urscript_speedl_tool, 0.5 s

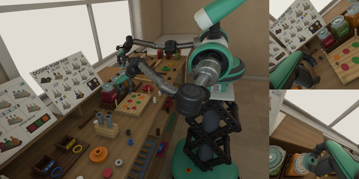R -145 443 1244, 1 100 1, -71 0 71, 23, tips 15 27 125, 24 64 125, 6 65 125, -10 43 56, -22 42 51. L -99 463 816, 1 100 0, 91 -1 -42, 31, tips 15 -24 124, 24 -70 125, 6 -70 125, -10 -40 66, -21 -39 59. Base. Camera 670, -5 48 87, 99 10 0

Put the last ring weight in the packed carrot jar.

speedl(in_tool([0.005, 0.000, 0.000, 0.00, 0.00, 0.00]), a=5) # right
rq_move(234) # right
set_thumb([0.000, 0.000, 0.000]) # right
set_index([0.000, 0.000, 0.000]) # right
set_middle([0.000, 0.000, 0.000]) # right
set_ring([0.000, 0.000, 0.000]) # right
set_little([0.000, 0.000, 0.000]) # right
speedl(in_tool([0.000, 0.000, 0.000, 0.00, 0.00, 0.00]), a=5) # left
rq_move(171) # left
set_thumb([0.000, 0.000, 0.000]) # left
set_index([0.000, 0.000, 0.000]) # left
set_middle([0.000, 0.000, 0.000]) # left
set_ring([0.000, 0.000, 0.000]) # left
set_little([0.000, 0.000, 0.000]) # left
set_base([0.000, 0.000, 0.000])
